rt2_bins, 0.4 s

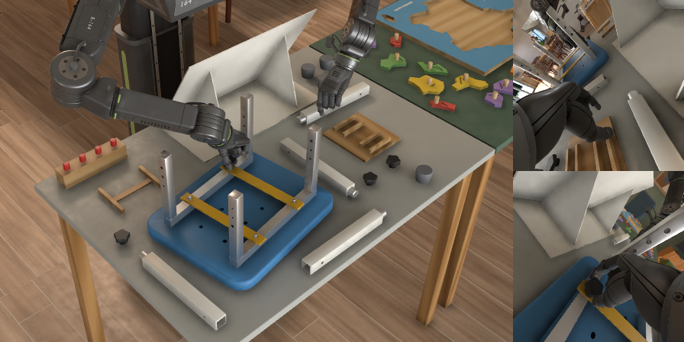R 410 -179 80, 0 0 -100, -26 96 0, 12, tips 1 23 105, 25 57 105, 5 38 59, -9 35 52, -18 34 47. L 414 158 70, 1 0 -100, -15 99 0, 23, tips 13 -15 105, 13 -64 105, 5 -36 62, -8 -34 55, -18 -33 50. Base. Camera 1412 -1036 1203, -55 52 -66, 68 73 1

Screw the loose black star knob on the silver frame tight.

0 128 128 128 128 128 128 248 132 129 126 125 128 127 128 128 128 128 128 128 128 128 128 128 128 128 128 128 128 182 128 128 128 128 128 128 128 128 128 128 128 128 128 128 128 128 128 128
